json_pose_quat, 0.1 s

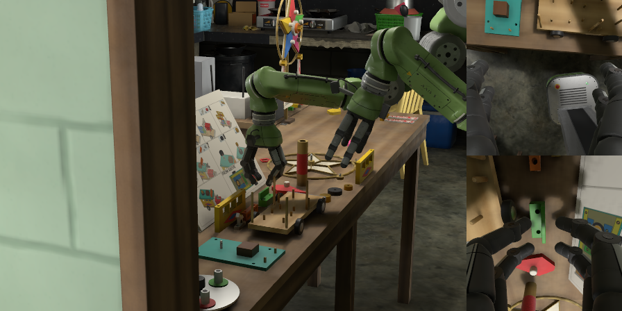R 557 -58 69, 0 0 -100, 98 -21 0, 28, tips 18 -22 147, 18 21 147, -18 21 147, -18 -21 147. L 325 192 224, 37 -1 -93, -14 -99 -5, 126, tips 18 74 147, 18 -74 147, -18 -74 147, -18 74 147. Base. Camera 191 1838 677, 22 -94 -27, -97 -23 -1
{"right": {"position": [0.557, -0.058, 0.069], "rotation": [0.001, 0.779, 0.628, 0.000], "gripper": 0.028, "thumb": [0.018, -0.022, 0.147], "index": [0.018, 0.021, 0.147], "middle": [-0.018, 0.021, 0.147], "ring": [-0.018, -0.021, 0.147]}, "left": {"position": [0.325, 0.192, 0.224], "rotation": [0.009, -0.980, 0.073, -0.186], "gripper": 0.126, "thumb": [0.018, 0.074, 0.147], "index": [0.018, -0.074, 0.147], "middle": [-0.018, -0.074, 0.147], "ring": [-0.018, 0.074, 0.147]}, "base": [0.000, 0.000, 0.000]}

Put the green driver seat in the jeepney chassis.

{"right": {"position": [0.558, -0.058, 0.069], "gripper": 0.027, "thumb": [0.018, -0.022, 0.146], "index": [0.018, 0.020, 0.147], "middle": [-0.018, 0.020, 0.147], "ring": [-0.018, -0.020, 0.147]}, "left": {"position": [0.325, 0.192, 0.223]}}
